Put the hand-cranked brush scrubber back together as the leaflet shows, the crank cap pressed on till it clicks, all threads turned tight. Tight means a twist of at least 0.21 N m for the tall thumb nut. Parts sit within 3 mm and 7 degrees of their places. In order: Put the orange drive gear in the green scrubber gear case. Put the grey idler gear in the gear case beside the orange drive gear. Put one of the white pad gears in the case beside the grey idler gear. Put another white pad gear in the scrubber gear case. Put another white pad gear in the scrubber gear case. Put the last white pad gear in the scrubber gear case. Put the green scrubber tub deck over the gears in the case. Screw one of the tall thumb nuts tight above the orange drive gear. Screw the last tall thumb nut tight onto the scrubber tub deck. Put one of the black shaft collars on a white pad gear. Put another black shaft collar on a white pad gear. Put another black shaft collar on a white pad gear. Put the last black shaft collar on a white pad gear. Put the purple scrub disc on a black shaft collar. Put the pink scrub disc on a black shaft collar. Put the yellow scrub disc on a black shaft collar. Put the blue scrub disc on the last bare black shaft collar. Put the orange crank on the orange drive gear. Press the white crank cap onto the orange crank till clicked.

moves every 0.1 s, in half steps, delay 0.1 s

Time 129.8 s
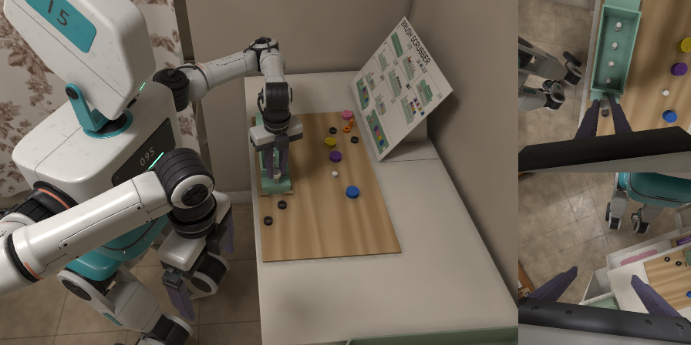C547 R474665336500600500542500591128e408609303 L507713444500600500593500537037e500663517

hold
hold
L500500500500492500500
L500500500500456500500
L500500500500416500500
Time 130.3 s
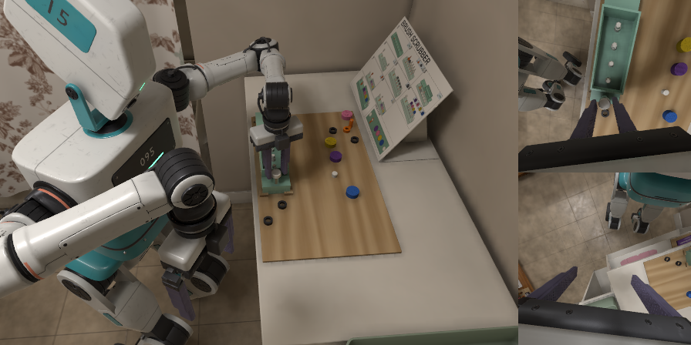C547 R474665336500600500542500591128e408609303 L507713444500600500590500543036e500663517

L500500500500398500500
L500500500500396500500
L500500500500396500500e500496500
L500500500500394500500
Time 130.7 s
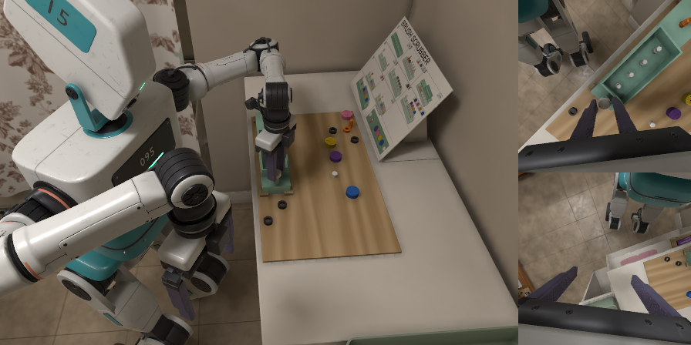C547 R474665336500600500542500591128e408609303 L507713444500600500536500593036e500663517

L500500500500394500500
L500500500500396500500
L500500500500396500500e500494500
L500500500500394500500
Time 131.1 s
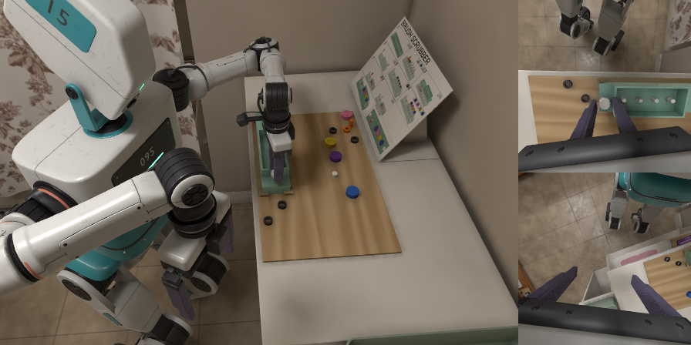C547 R474665336500600500542500591128e408609303 L507713444500600500459500591036e500662517

L500498500500394500500
L500500500500394500500
L500500500500394500500
L500500500500396500500
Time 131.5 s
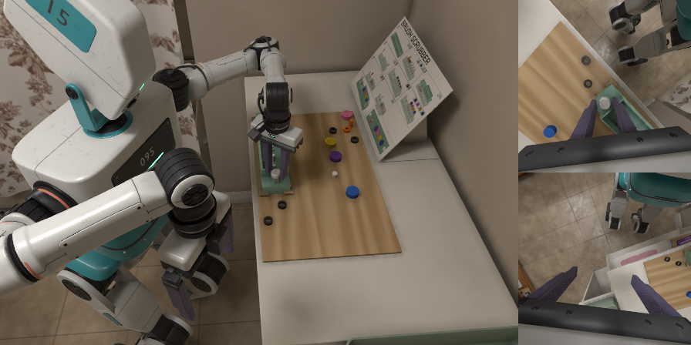C547 R474665336500600500542500591128e408609303 L507713444500600501406500533036e500662517

L500500500500396500500e498492504
L500500500500394500500
L500500500499394498500
L500500500499396498500
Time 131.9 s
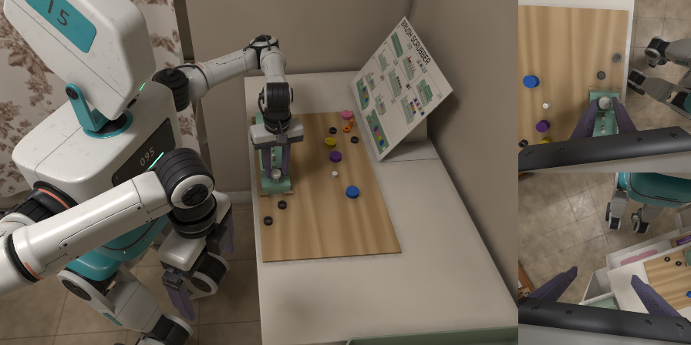C547 R474665336500600500542500591128e408609303 L507713444500600500410500456036e500661518

L500500500500396500500
L499500498500394500500
L499500498500394500500
L500500500500396500500e500492497
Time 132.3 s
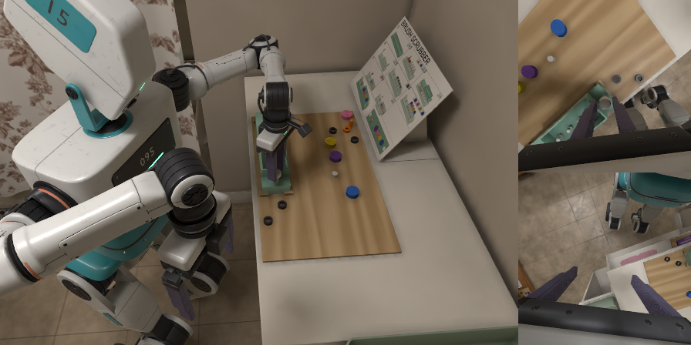C547 R474665336500600500542500591128e408609303 L506713444500600500460500408036e499661518

L500500500500396500500
L500500500500394500500
L500500500501394502500
L500500500501396502500
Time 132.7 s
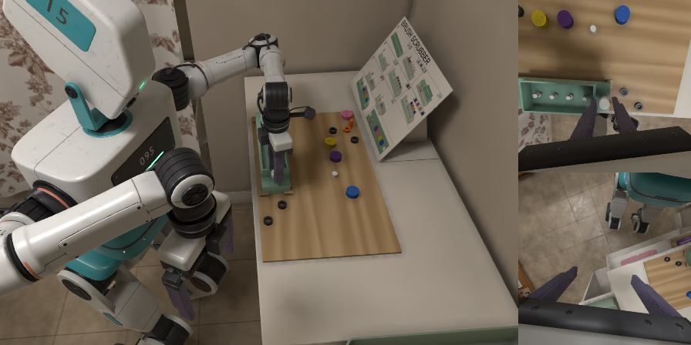C547 R474665336500600500542500591128e408609303 L506713444500600500546500411036e499661518

L500500500502396499500
L500500500502402499500e501492502
L500500500500438500500
hold
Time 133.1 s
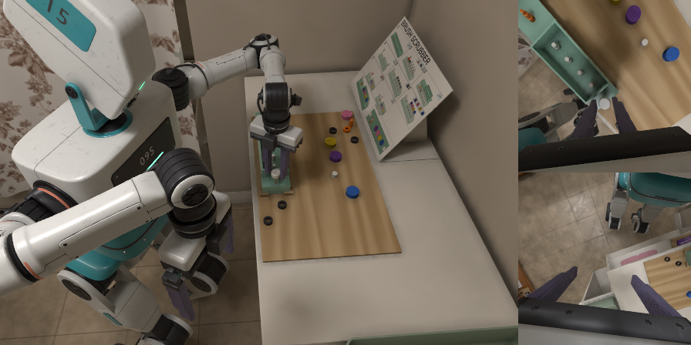C547 R474665336500600500542500591128e408609303 L506713444500600500594500465036e500660518

hold
L500500500500500500464
hold
hold
